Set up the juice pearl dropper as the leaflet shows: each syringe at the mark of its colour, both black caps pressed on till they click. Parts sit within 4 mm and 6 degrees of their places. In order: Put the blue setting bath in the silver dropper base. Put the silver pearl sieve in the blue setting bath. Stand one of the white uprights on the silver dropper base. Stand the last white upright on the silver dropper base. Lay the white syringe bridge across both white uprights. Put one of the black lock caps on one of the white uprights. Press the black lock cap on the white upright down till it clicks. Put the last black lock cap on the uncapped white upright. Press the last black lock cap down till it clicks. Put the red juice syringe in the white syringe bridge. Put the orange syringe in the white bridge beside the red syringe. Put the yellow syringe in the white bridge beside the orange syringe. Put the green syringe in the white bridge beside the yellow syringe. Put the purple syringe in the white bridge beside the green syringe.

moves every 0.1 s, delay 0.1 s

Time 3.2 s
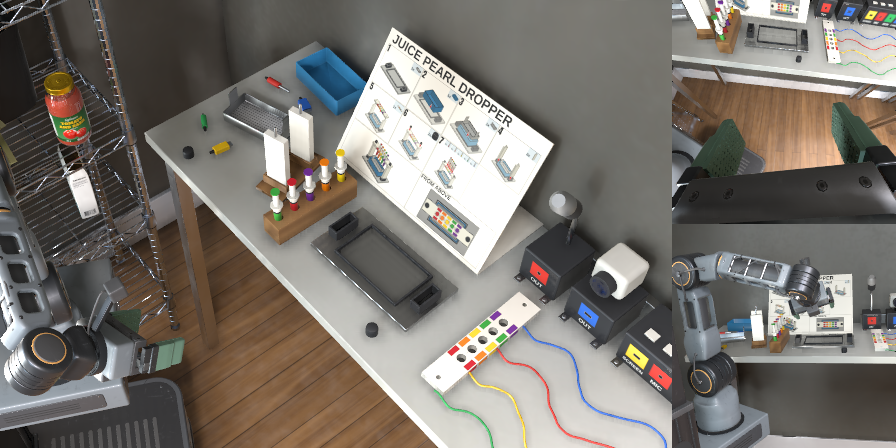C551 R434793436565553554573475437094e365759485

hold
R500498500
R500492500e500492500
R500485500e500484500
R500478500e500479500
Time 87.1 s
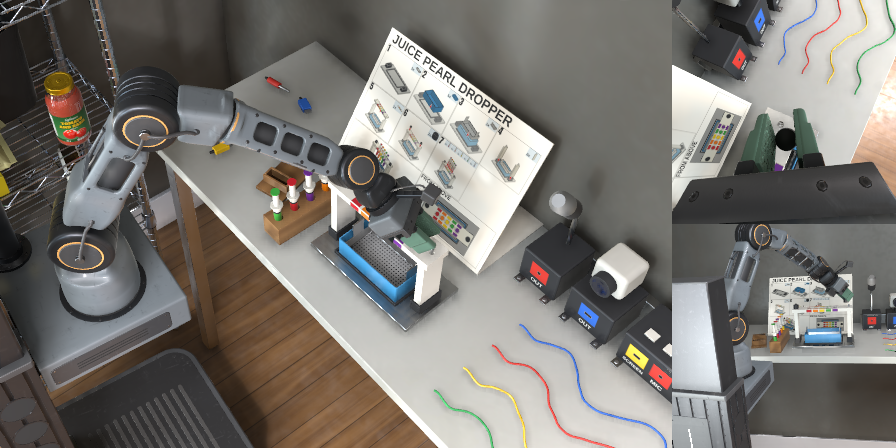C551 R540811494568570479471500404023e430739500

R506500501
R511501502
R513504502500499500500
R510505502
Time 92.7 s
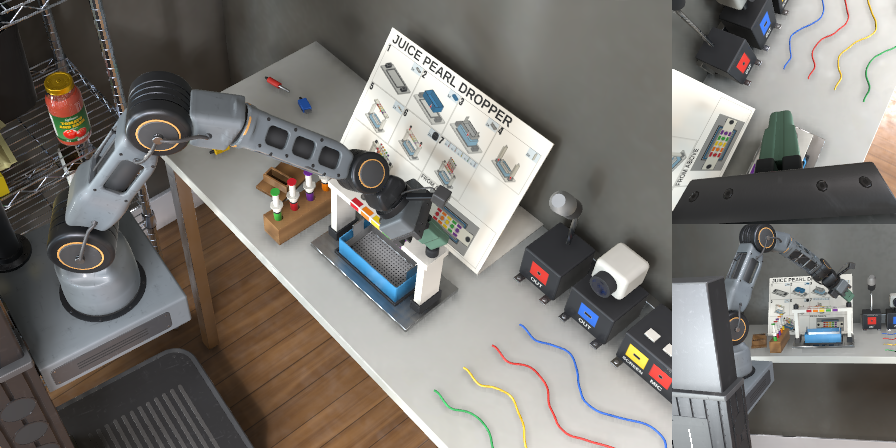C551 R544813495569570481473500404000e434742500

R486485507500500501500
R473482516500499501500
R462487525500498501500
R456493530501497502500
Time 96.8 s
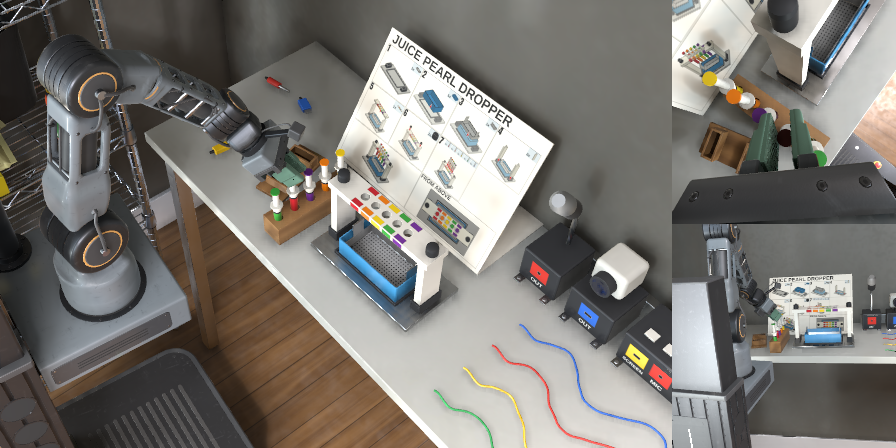C551 R482827546565575492488500401016e405731509

R499469500
R500465498
R503461490501501501500
R506457482501502501500
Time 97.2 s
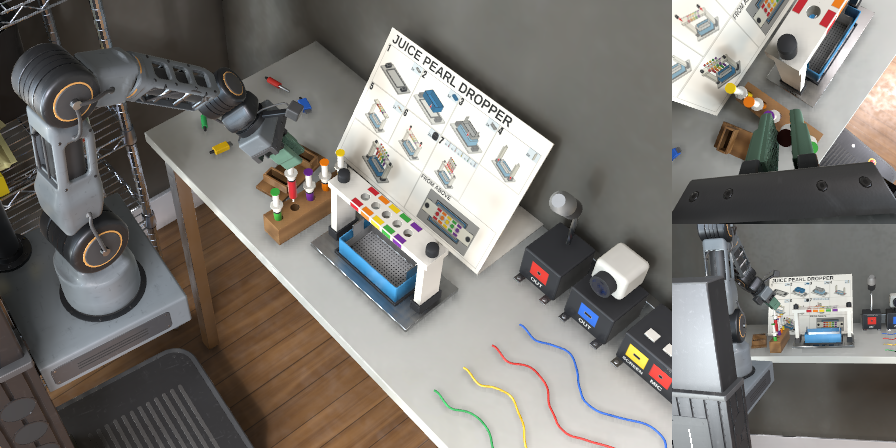C551 R481814545565575492488500401016e398730502

R510458474500502501500
R514461470500502501500
R521465468500503501500
R527469469500503500500
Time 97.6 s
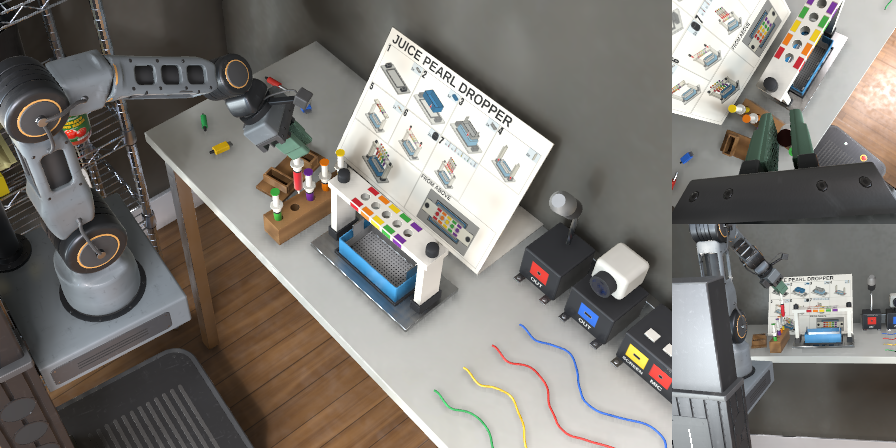C551 R486797534564577491485501401016e389730495

R536474476500503500500
R543479484500503501500
R548487494
R548495503500502500500
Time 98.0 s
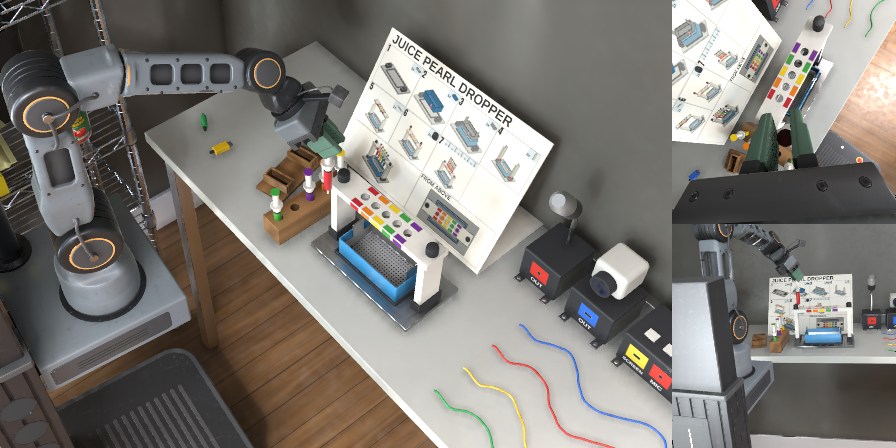C551 R502786525562578488480501402016e393730498

R538504506
R525512506
R512510504
R504505502
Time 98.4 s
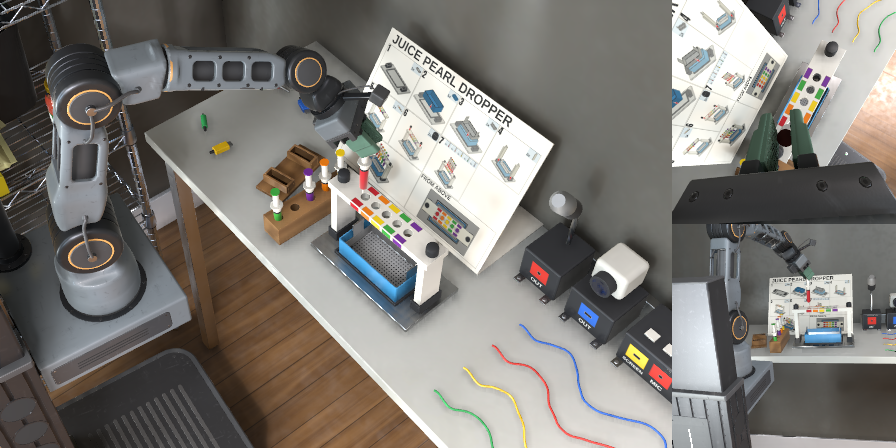C551 R516788527562578487479501402016e407731503

hold
hold
R500502500500501500500
R500505500
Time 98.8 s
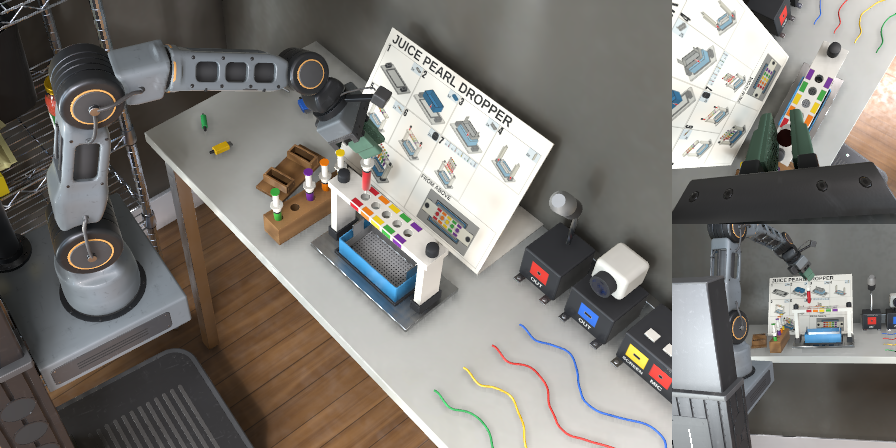C551 R516789527562577488479501402016e409731504

R500510500
R500515500
R500519500
R499521500
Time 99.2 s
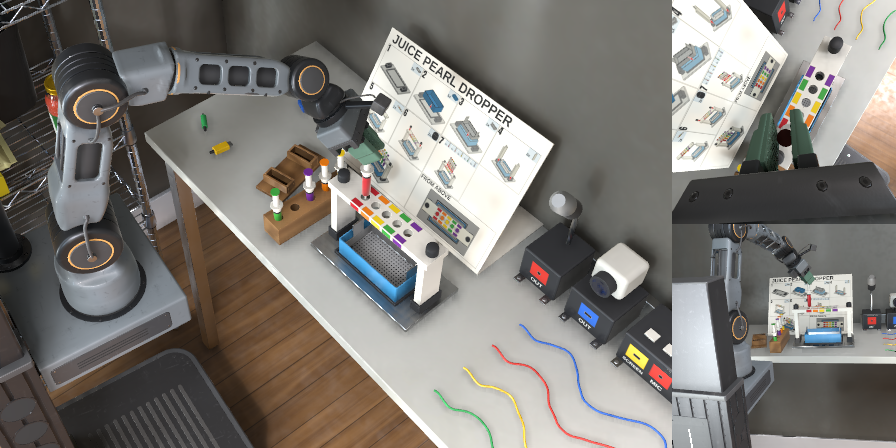C551 R516794527562577487478501402016e410732504

R499523500
R500526500
R500527500
R500525500
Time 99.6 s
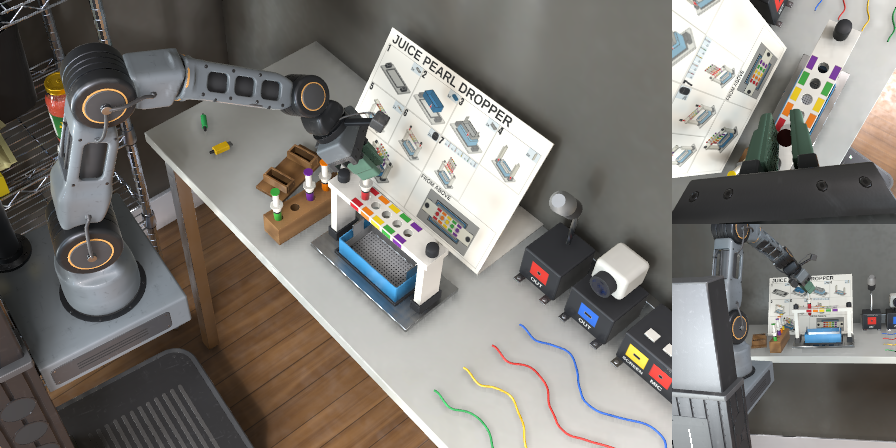C551 R516804527562577487478501402016e412732505

R499518500
R500512500
hold
hold
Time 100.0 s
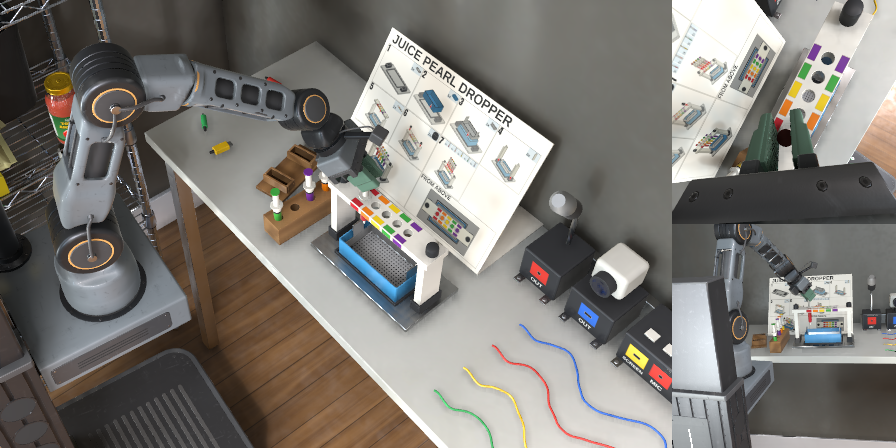C551 R516811527562577487479501402016e415733506

hold
R500500500
R500501500
R500502500
R500502500
R500502500
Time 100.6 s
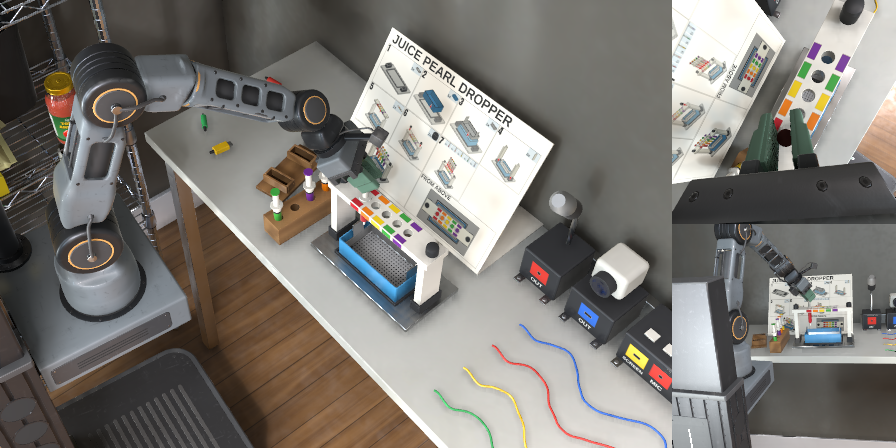C551 R516812527562577487479501402016e416734506

hold
R500500500
hold
hold
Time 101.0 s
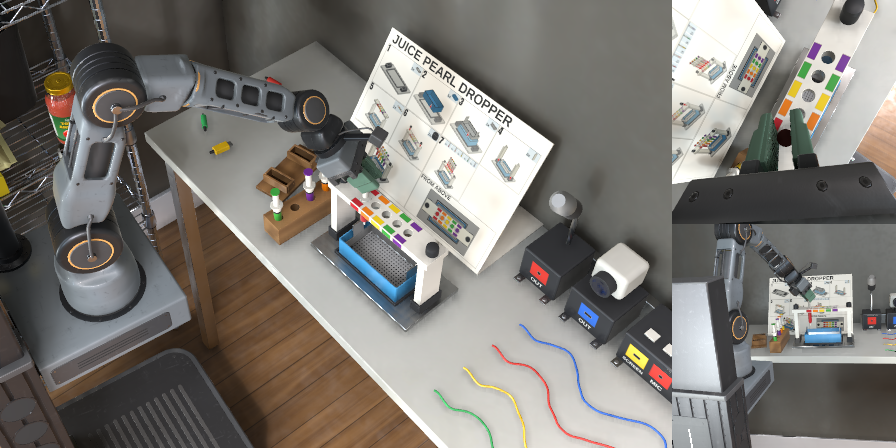C551 R516812527562577487479501402016e416734506

hold
hold
hold
R500500500500500500516
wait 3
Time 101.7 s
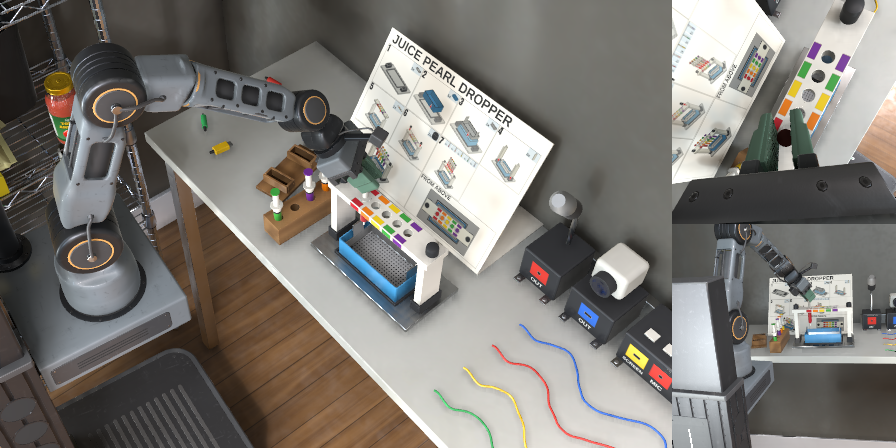C551 R516812527562577487479501402017e416734506

hold
hold
R500499500
R497490501
R492479504
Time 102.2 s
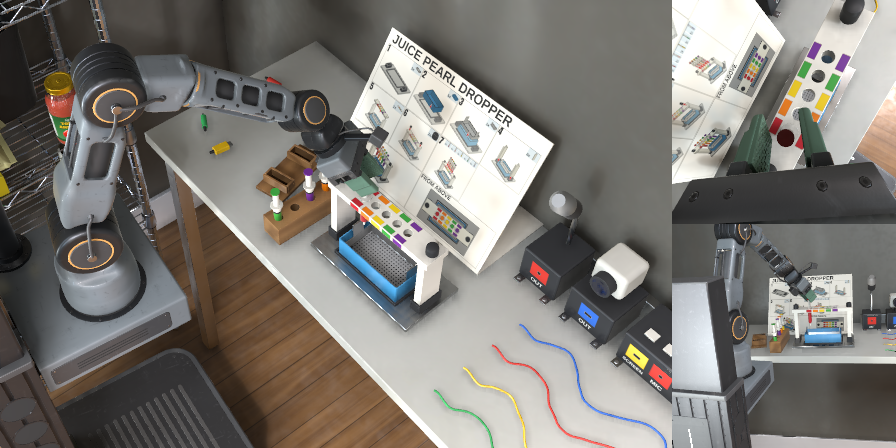C551 R516812527562577487479501402032e416734506

R480480514500497499500
R469489526499494499500
R464500534499492499500
R465508536499491498500
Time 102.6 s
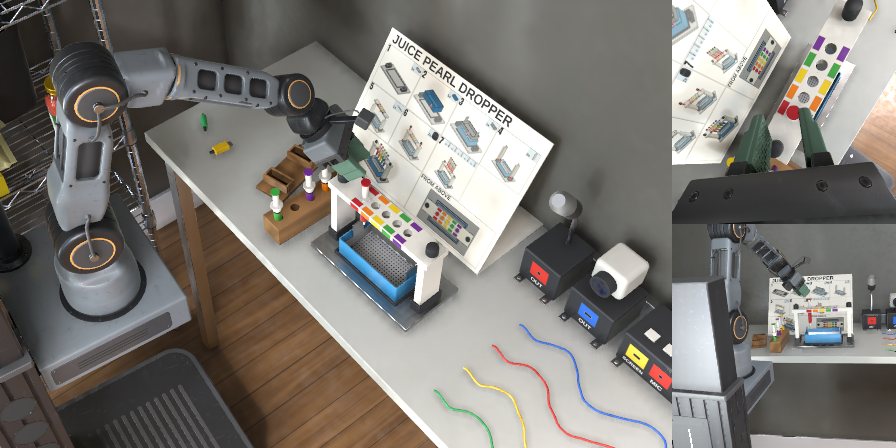C551 R508805533563577489483501402032e408731505

R467516536499490498500
R469521536500490498500
R475527535500491498500
R482532532500492498500
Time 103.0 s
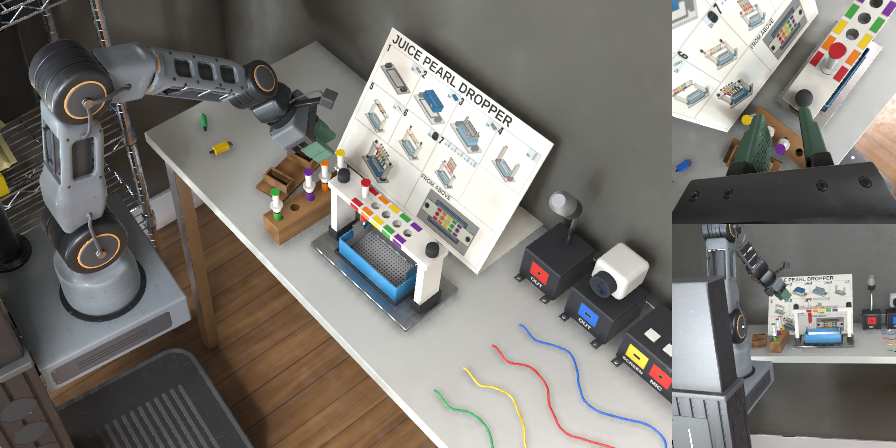C551 R494810548567575497496500400032e403731505

R493531522500494499500
R502525512
R505514504500499500500
R503505501500499500500
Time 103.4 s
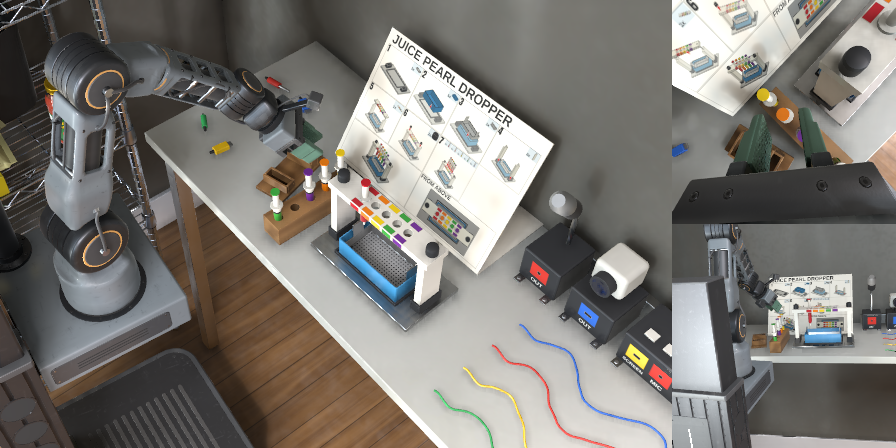C551 R490822558568573503505500400032e408733512

hold
hold
R507509501
R513517502
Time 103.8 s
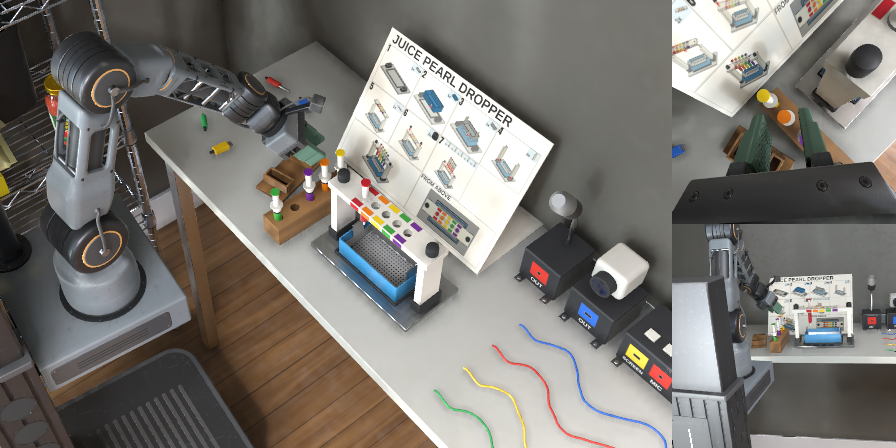C551 R491824558568573503506500400032e409733513

R515519502
R512516501
R507509500501500499500
hold
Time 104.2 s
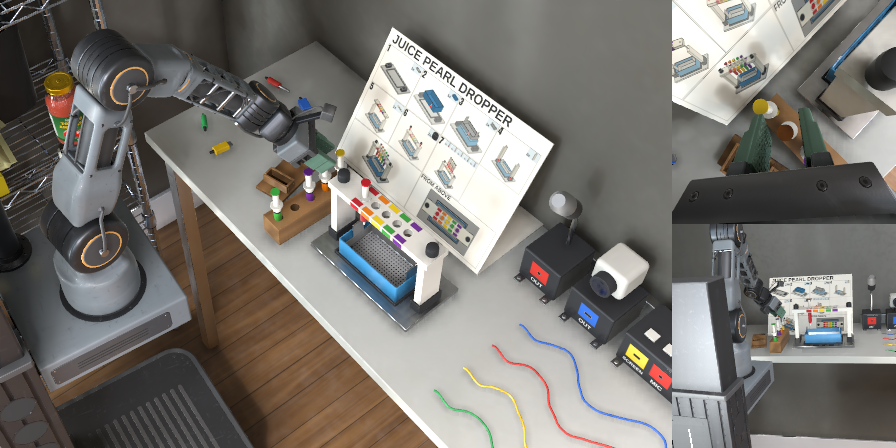C551 R496831559568573503505500400032e416736517

R500500500
hold
R500500500500500500468
hold
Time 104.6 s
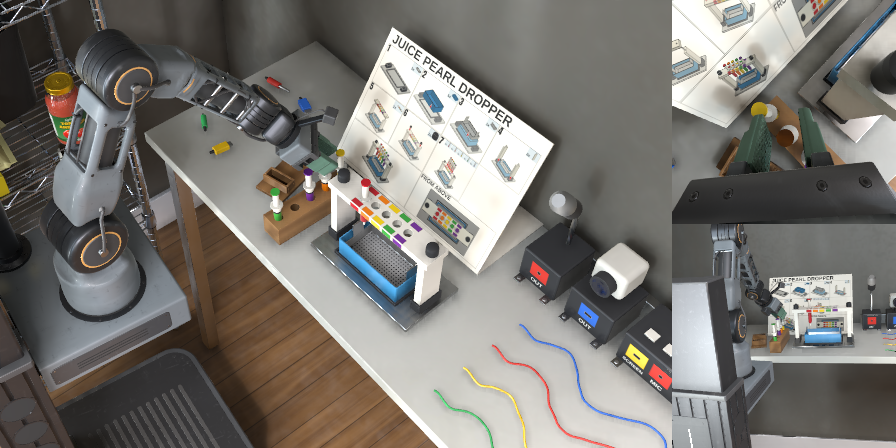C551 R497832559568573504505500400032e417736518

hold
hold
hold
hold
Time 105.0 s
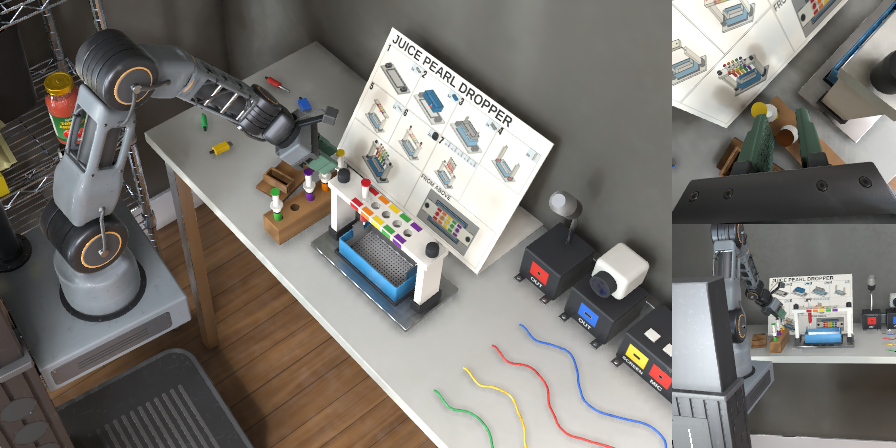C551 R497832559568573504505500400022e417736518

hold
hold
R500498500
R500490501
R499480501
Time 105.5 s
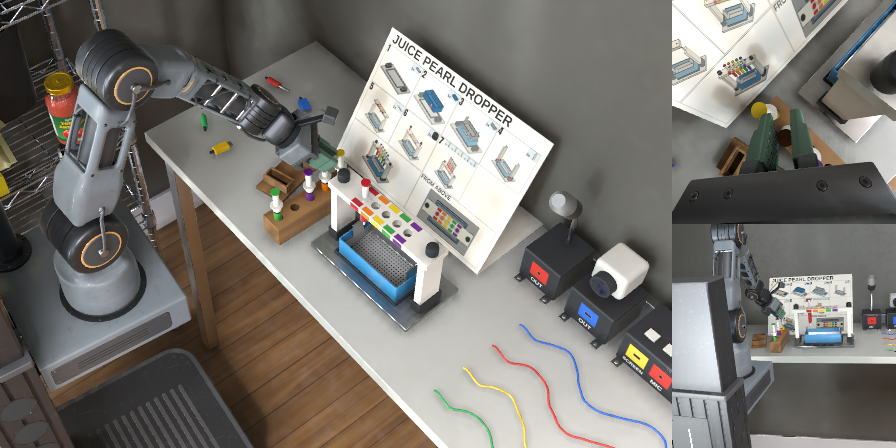C551 R497831559568573504505500400016e416736518

R499473501
R499470500
R500466500500502501500
R502461499500505501500
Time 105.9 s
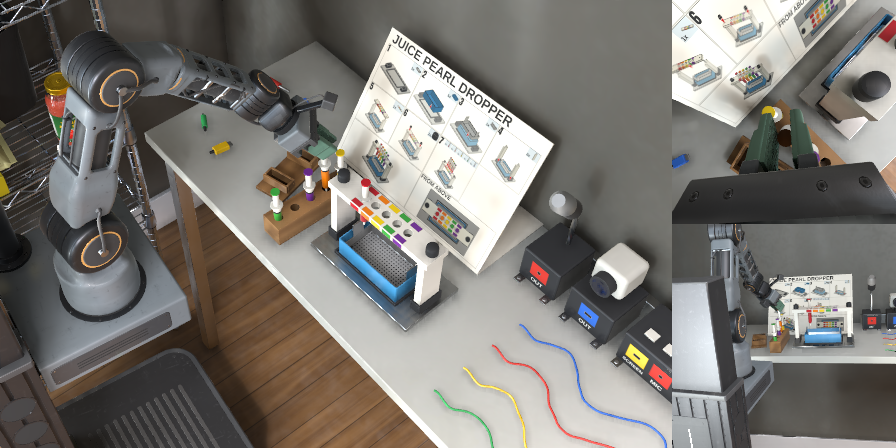C551 R497821559568573504505500400016e411734514

R507456496500511501500
R513453492500516500500
R519454487500518501500
R525457483500519501500
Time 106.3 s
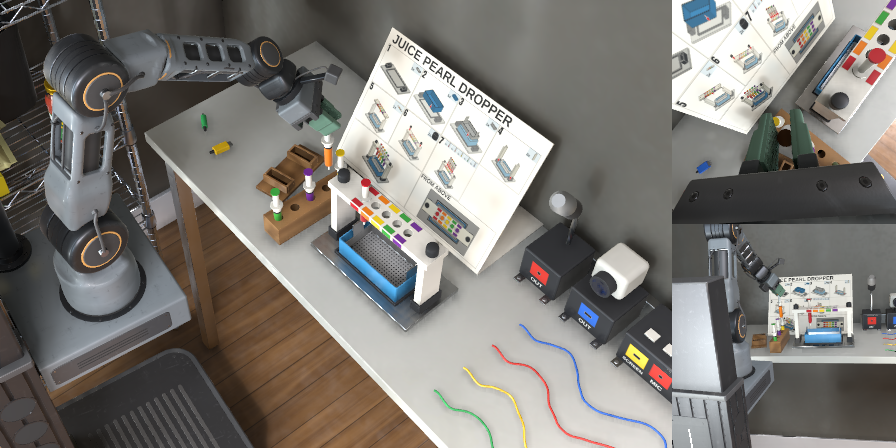C551 R499803557568573494491501400016e407732510

R531464478500520500500
R536471475500520500500
R537479470500519500500
R537486465500519500500
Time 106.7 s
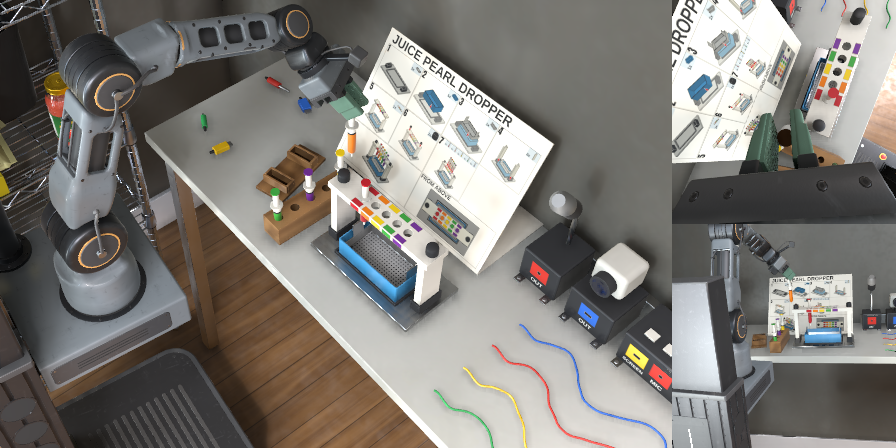C551 R512787549562574476463501407016e413734512

R531496460500518500500
R523505457500516500500
R509511463500511500500
R498513473
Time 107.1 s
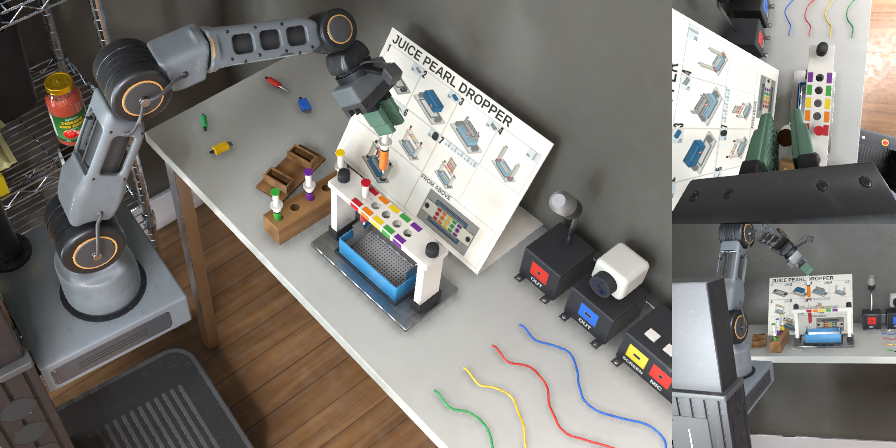C551 R525785532554575461440501420016e423738513

R494508486500502499500
hold
hold
hold
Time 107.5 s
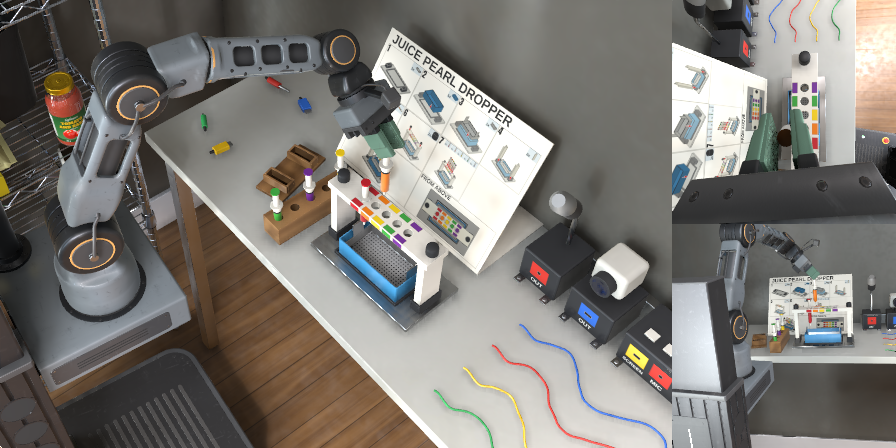C551 R524788525552575459436502423016e422737511

R496500496
R493501492
R491502489
R492505490500499501500
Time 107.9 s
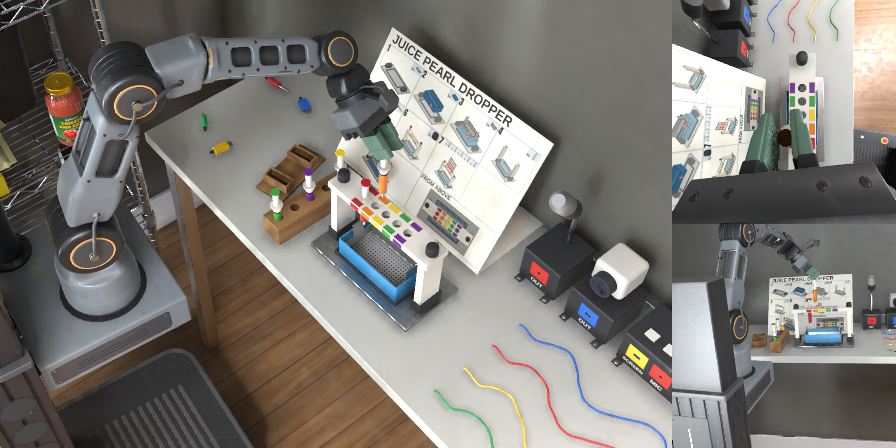C551 R523789523552575458436501423016e421736510

R496510494
R499515498
R500519500
R499521500
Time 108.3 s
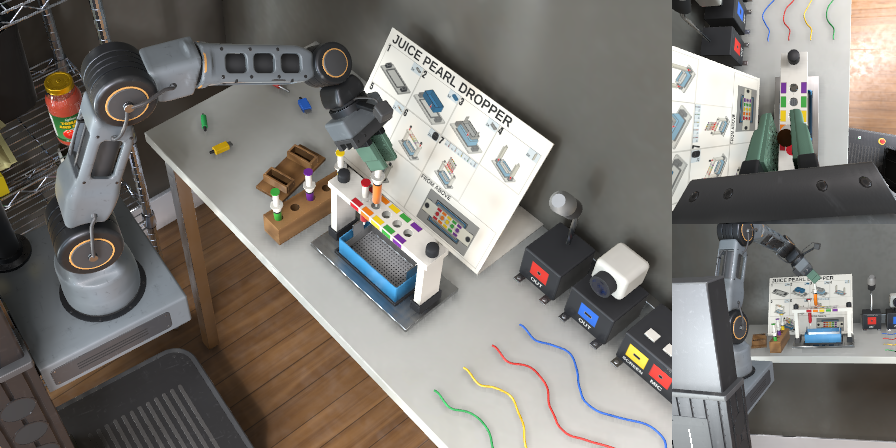C551 R521793521552575459437501422016e419735509

R499524500
R500526500
R500527500
R500525500
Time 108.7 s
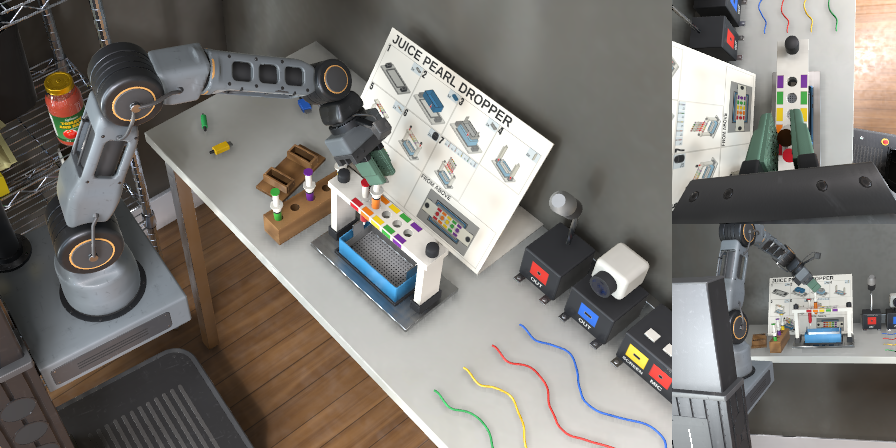C551 R520802521552575459437501422016e421736510

R500519500
R500512500
R500506500
hold
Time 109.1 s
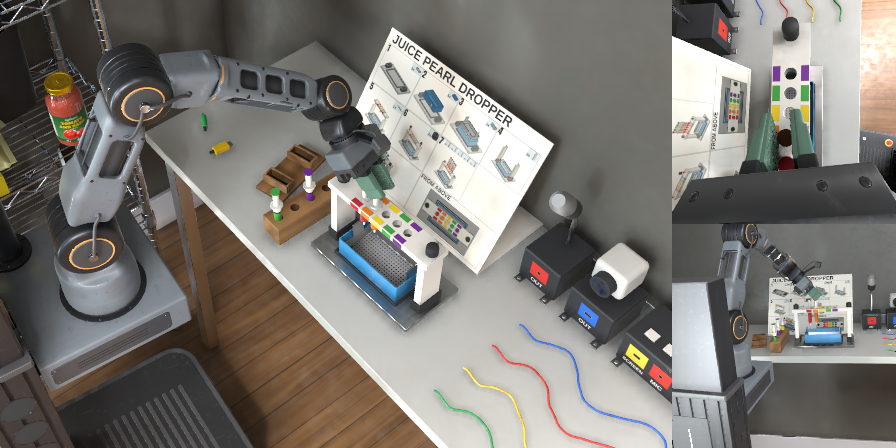C551 R520811521552575459437501422016e424738511

R500500500
hold
R500500500500501500516
hold
R500500500
hold
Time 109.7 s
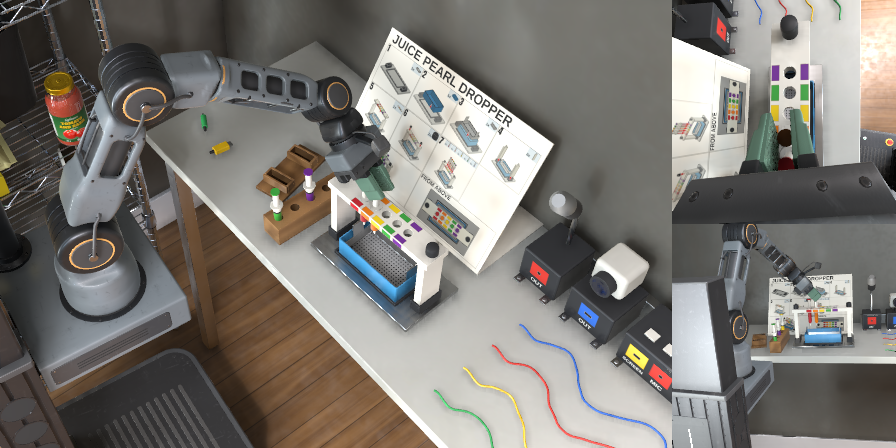C551 R520811521551575459436501423016e424738511

hold
hold
R500498500
R497488503500499500500
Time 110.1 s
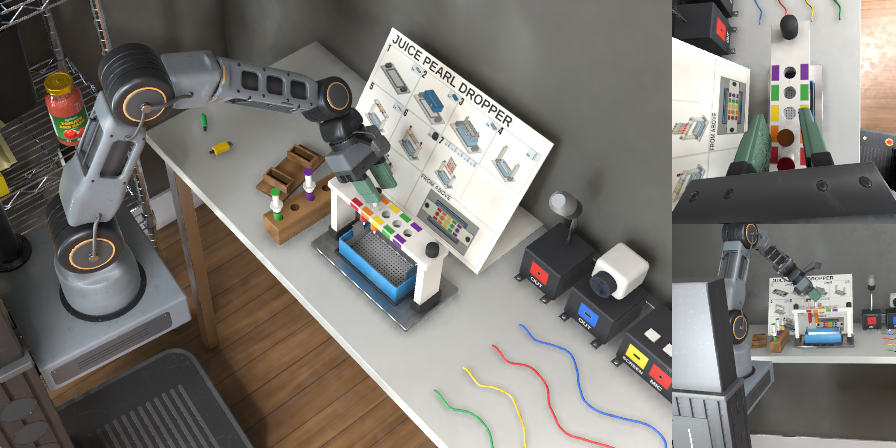C551 R520811521551575459436501423032e424738511

R493478508500498500500
R485478521499497500500
R478485535499496500500
R474495543499495500500
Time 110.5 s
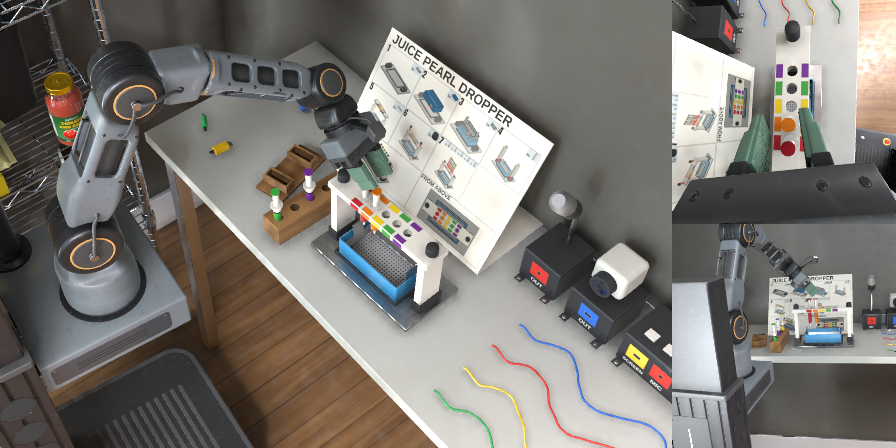C551 R517804525553575460439501421032e420736511

R474502544499494499500
R475509544499494499500
R476514545499494499500
R477517544499494499500
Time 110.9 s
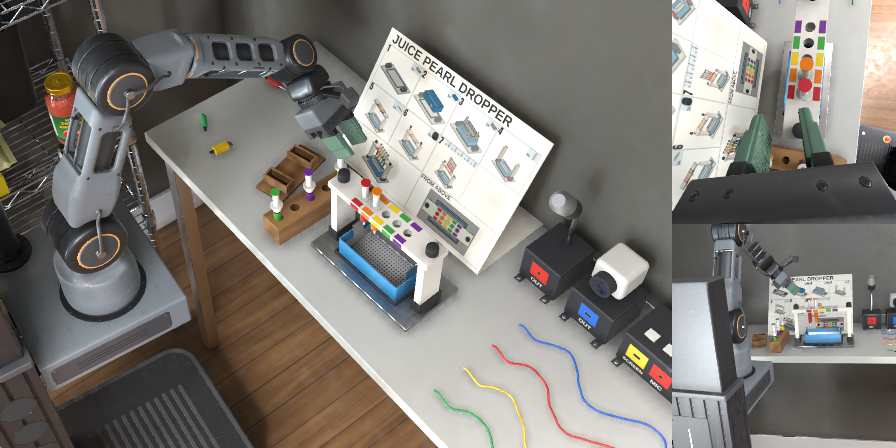C551 R506804543557574463445500416032e416735515

R480521542499494499500
R485527538499494499500
R491532533500495500500
R499531520500497500500
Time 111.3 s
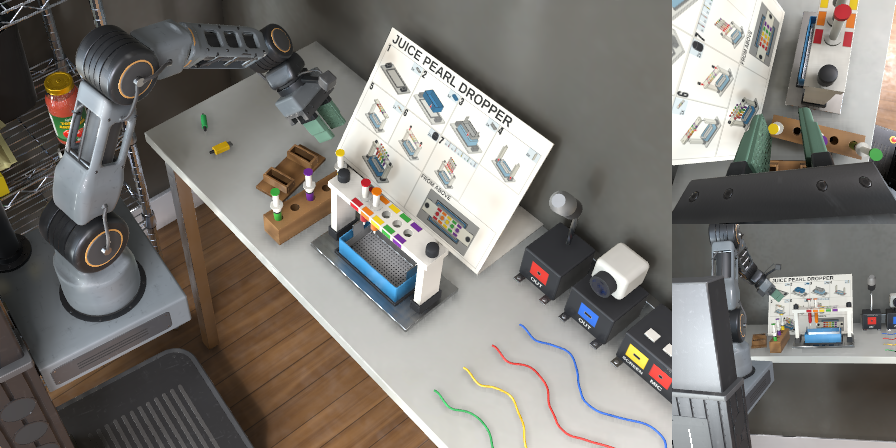C551 R498813561561572467453499412032e416738523

R505524507
R505514501
hold
hold
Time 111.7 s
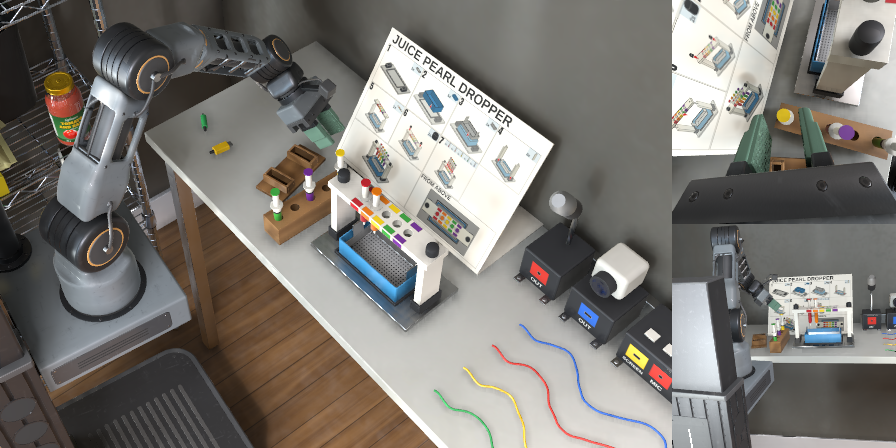C551 R498823566562572468455499411032e420742529

hold
R507508497
R514516495501499500500
R516520493
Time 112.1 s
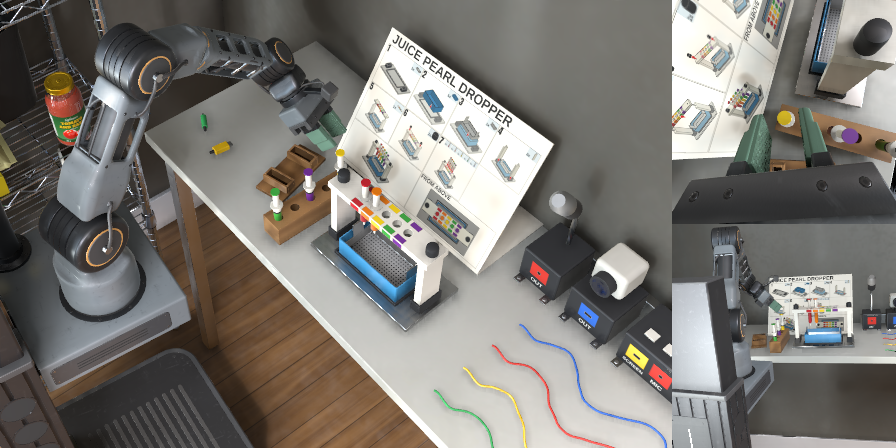C551 R500826566562572468455499411032e421742529

R513517494
R507510496
hold
hold
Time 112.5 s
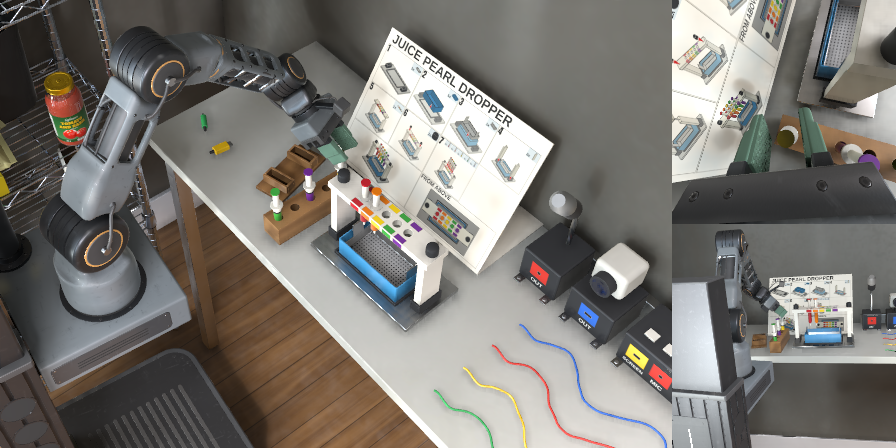C551 R505832564562572469456500410032e426745531

hold
R500500500500500500468
hold
hold
hold
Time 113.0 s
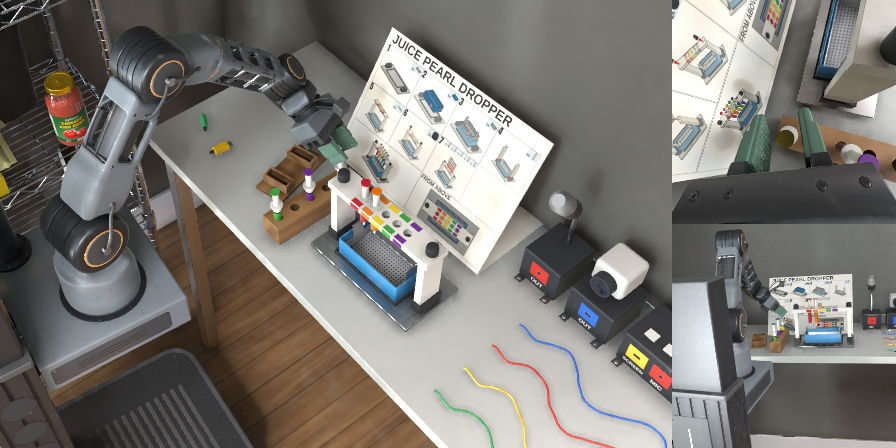C551 R505831564562572469456500410027e426745531

hold
hold
R500499500
R500490501
R499480501
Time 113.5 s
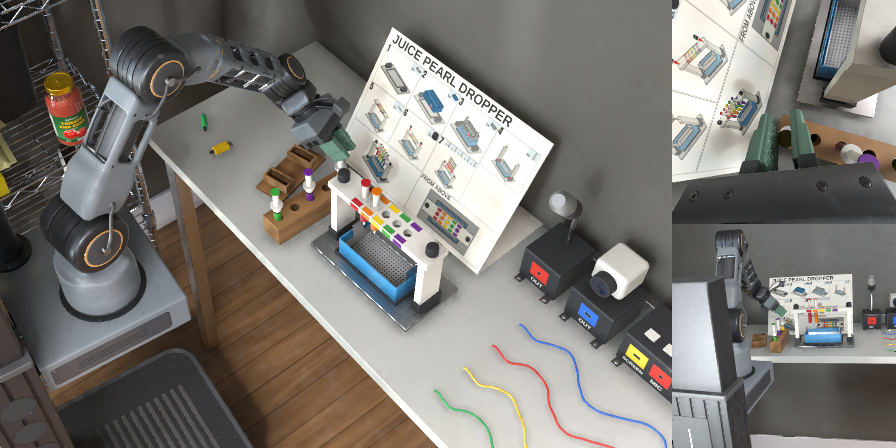C551 R505831564562572469456500410016e426745531

R498474501
R499472500
R500468499500501500500
R501464497500502500500
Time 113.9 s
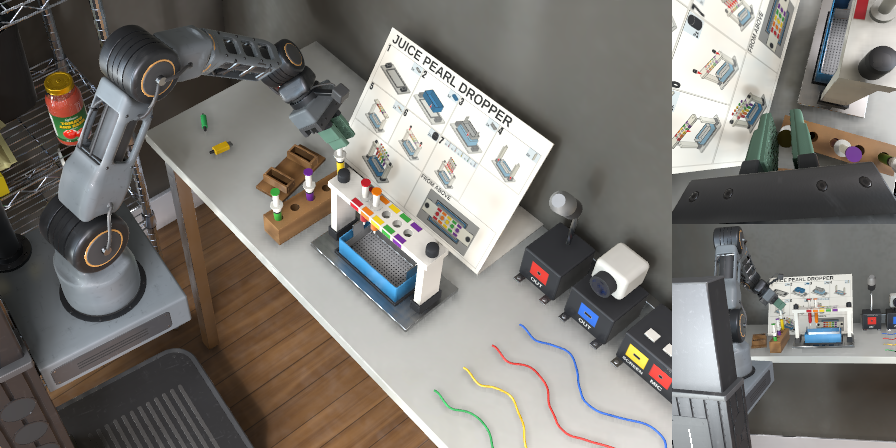C551 R504822564562572469456500410016e422742528

R506459491500503500500
R513457484500505501500
R519458475500506501500
R523463470500506501500
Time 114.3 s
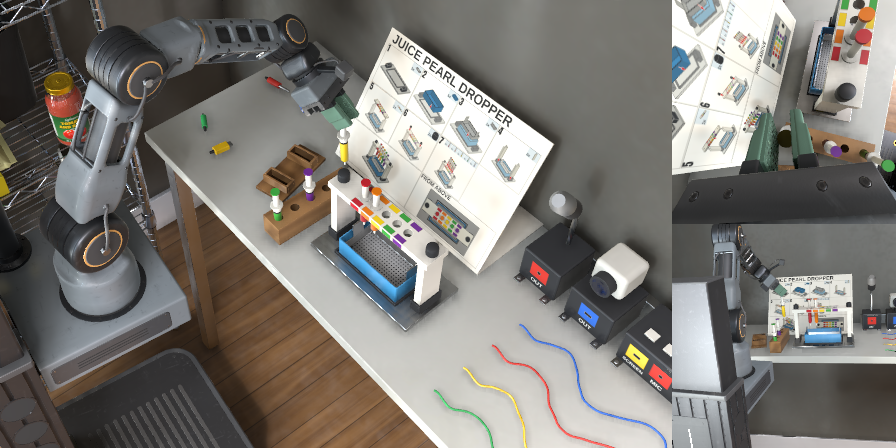C551 R507805560560573467452500412016e419739523

R526470465500506501500
R528475462501506501500
R528480459500506500500
R528484456500506500500
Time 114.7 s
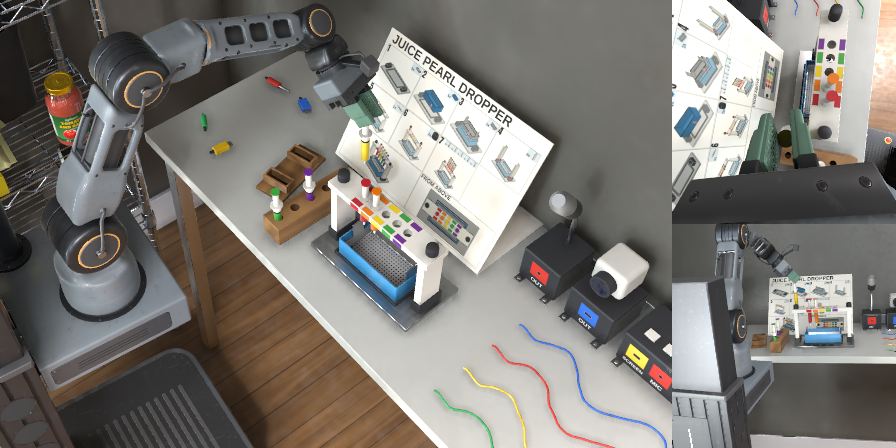C551 R517792546556574462444500417016e421738518

R526490455500506501500
R522495455500505501500
R512500462500503500500
R502504473
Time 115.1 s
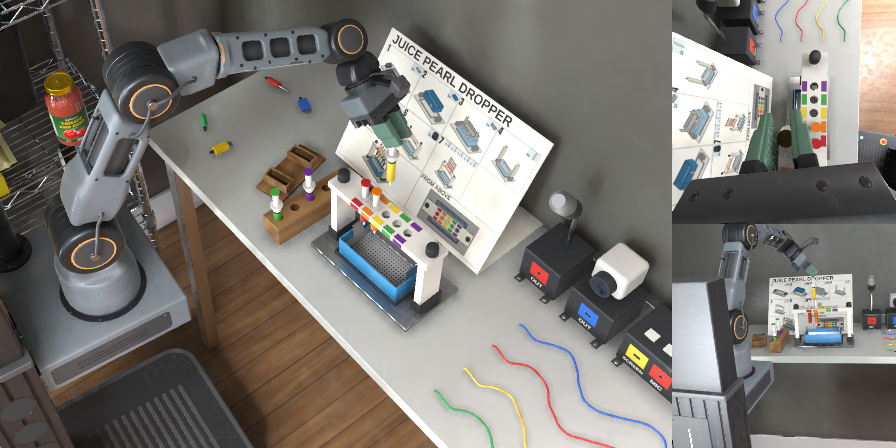C551 R528787527551575458437499422016e426739513

R498504486500501500500
hold
hold
R500500500
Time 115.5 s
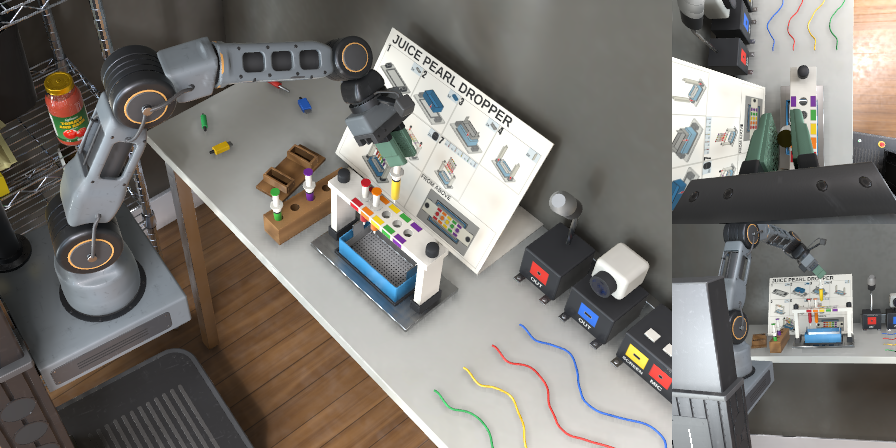C551 R529788520551575457436499423016e425738511

R499500499
R496501495
R493501491
R492503489
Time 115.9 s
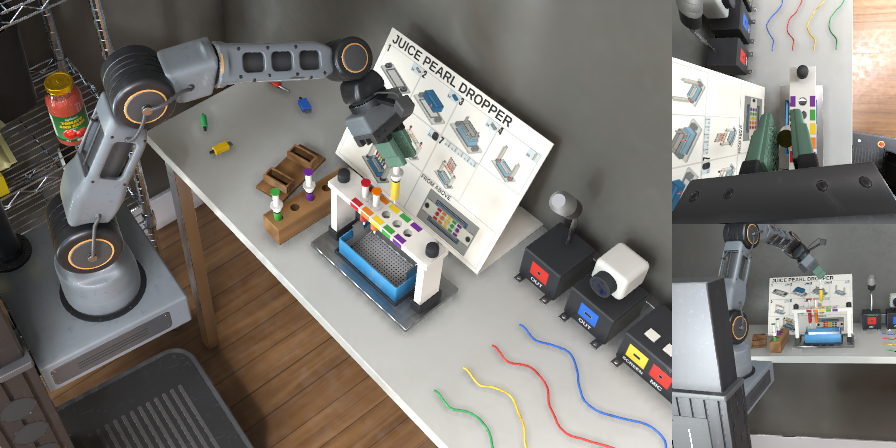C551 R528788519551575457436499423016e425738510

R493506490
R496511494
R498515498
R500519500
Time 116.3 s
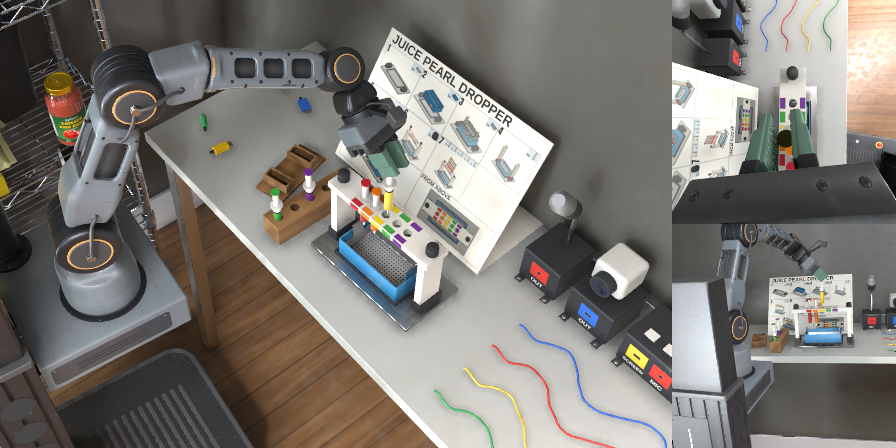C551 R525791515551575457436499423016e422736508

R500521500
R500524500
R500526500
R500527500
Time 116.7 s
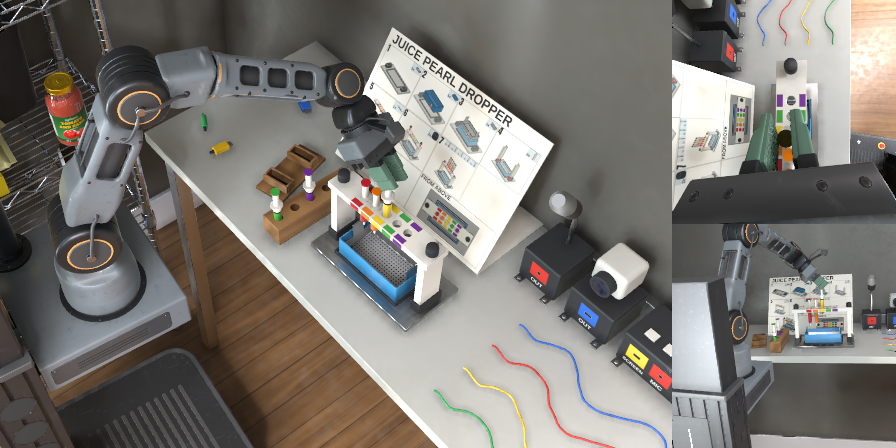C551 R525800515551575457436499423016e424737509

R500525500
R500519500
R500513500
R500506500
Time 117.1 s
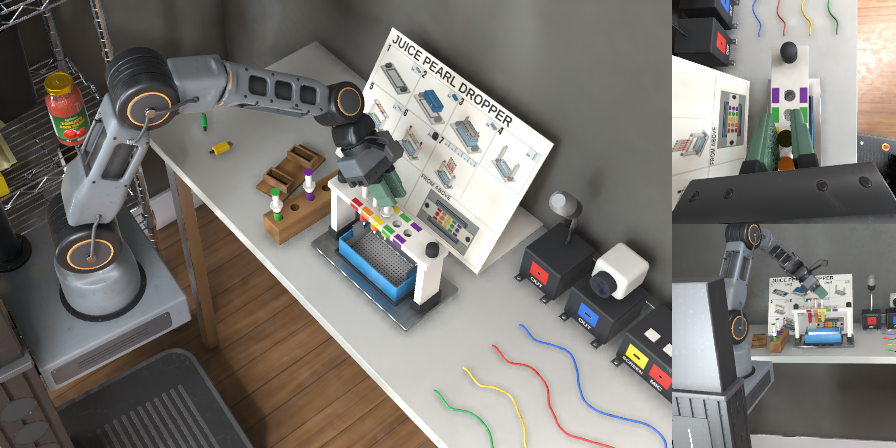C551 R525810515551575457436499423016e427739510

hold
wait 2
R500500500500500500516
hold
hold
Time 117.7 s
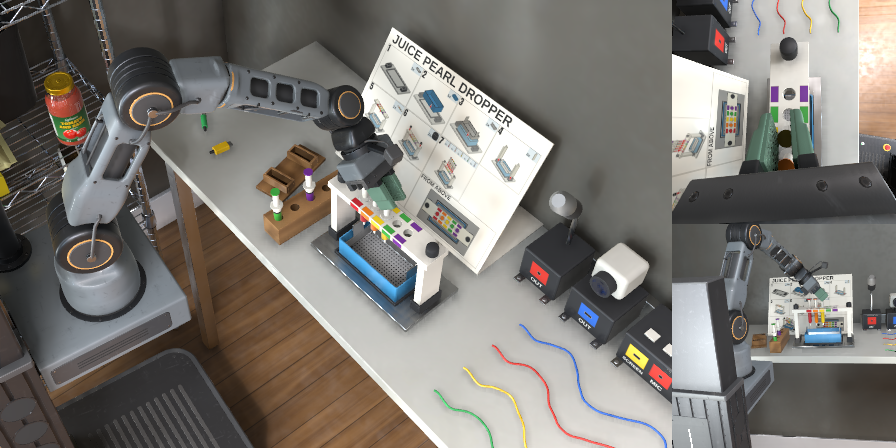C551 R525811515551575457436499423016e428739510

hold
hold
hold
R498494501
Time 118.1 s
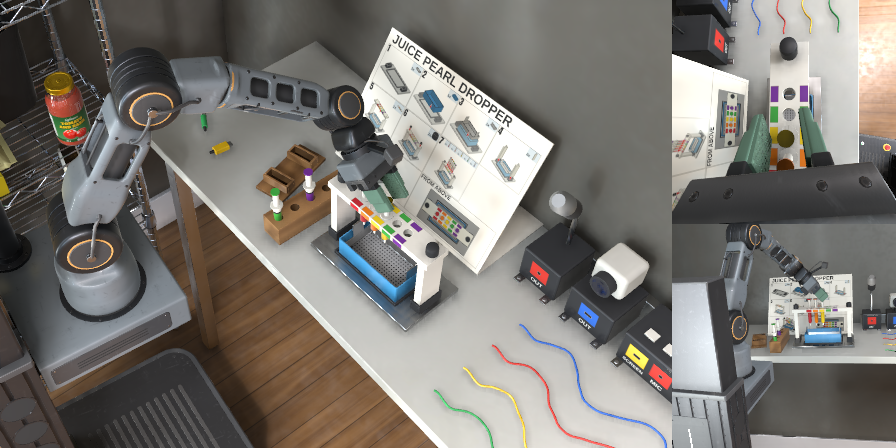C551 R525811515551575457436499423032e428739510

R495482503
R484477509500499499500
R469481516500497500500
R458490520500496500500
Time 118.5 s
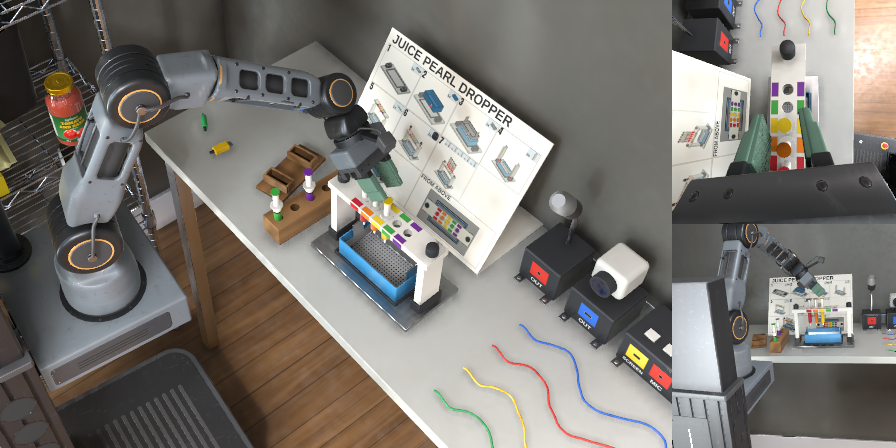C551 R521805518552574458437500422032e423737510

R453497521500496500500
R452503521500495500500
R452506521500494501500
R453509521500494501500
